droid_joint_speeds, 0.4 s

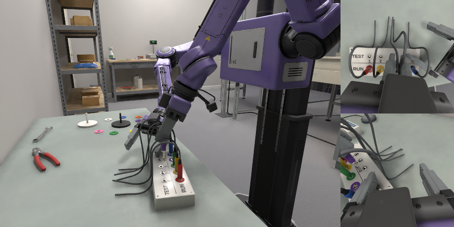R joints 78 14 66 86 -14 33 -92, 572 122 55, 64 64 -44, 73 -68 6, 94. L joints 143 4 4 114 43 -6 -60, 537 204 121, 42 -15 -90, -34 -94 0, 12. Torso joints 718. Camera 700 718 344, -33 -90 -28, -94 35 -1

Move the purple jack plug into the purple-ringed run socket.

[0.00, 0.00, 0.00, 0.00, 0.00, 0.00, 0.00, 0.00, 0.06, 0.25, 0.07, 0.15, -0.28, -0.04, -0.30, 1.00, 0.000]
